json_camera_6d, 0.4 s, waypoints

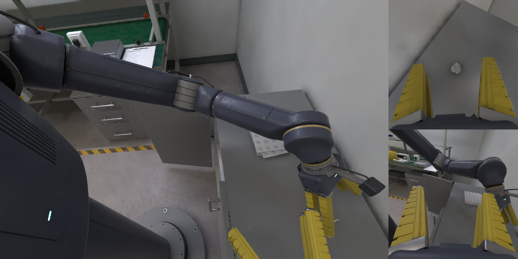R 134 164 334, -18 -72 67, 97 -23 1, 110. L 357 203 457, 51 82 28, -74 58 -34, 110. Camera 1406, -10 -59 -80
{"right": {"position": [0.134, 0.164, 0.334], "rotation": [-0.143, -0.652, -0.745, 0.974, -0.227, 0.011], "gripper": 0.110}, "left": {"position": [0.357, 0.203, 0.457], "rotation": [0.436, 0.036, -0.899, -0.744, 0.576, -0.338], "gripper": 0.110}}

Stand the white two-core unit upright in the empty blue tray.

{"right": {"position": [0.135, 0.164, 0.334], "rotation": [-0.143, -0.652, -0.745, 0.974, -0.226, 0.012], "gripper": 0.110}, "left": {"position": [0.371, 0.244, 0.485], "rotation": [0.493, -0.010, -0.870, -0.673, 0.630, -0.388], "gripper": 0.062}}
